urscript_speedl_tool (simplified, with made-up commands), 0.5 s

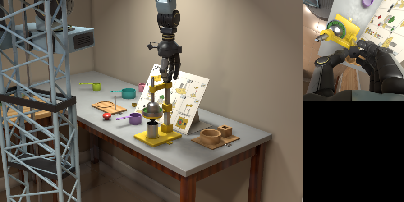R 81 546 1981, 1 100 5, 38 -5 92, 30, tips 0 -26 176, 30 18 177, 0 28 178, -30 19 176. Base. Camera 851, 0 32 95, 100 -1 0

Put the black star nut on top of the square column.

speedl(in_tool([-0.002, 0.003, -0.001, -0.01, 0.02, -0.59]), a=5)
rq_move(196)
set_thumb([0.000, -0.015, 0.003])
set_index([0.000, 0.007, 0.000])
set_middle([0.000, 0.021, 0.004])
set_ring([0.000, 0.009, 0.000])
set_base([0.000, 0.000, 0.000])
